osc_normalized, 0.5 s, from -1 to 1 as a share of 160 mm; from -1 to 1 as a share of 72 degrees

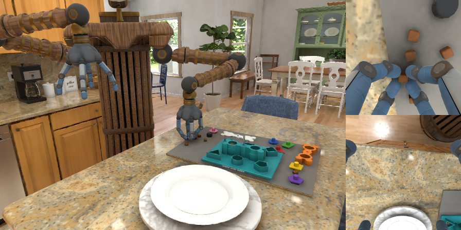R 570 -146 352, 0 0 -100, 0 100 0, 195, tips 0 -110 179, 109 0 179, 0 109 179, -109 0 179. L 442 319 38, -1 0 -100, 9 100 0, 19, tips 0 19 178, 20 0 178, 0 -19 178, -19 0 177. Base. Camera 1590 7 543, -93 18 -31, 20 98 -3

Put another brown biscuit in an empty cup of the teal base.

[0.000, 0.000, 0.000, 0.000, 0.000, 0.000, -1.00, 0.000, 0.000, 0.000, 0.000, 0.000, 0.000, 0.000, 0.000, 0.000, 0.000, 0.000, 0.000, 0.477, 0.196, 0.328, -0.002, 0.000, 0.032, 0.96, 0.000, 0.000, 0.000, 0.000, 0.000, 0.000, 0.000, 0.000, 0.000, 0.000, 0.000, 0.000, 0.000, 0.000, 0.000]
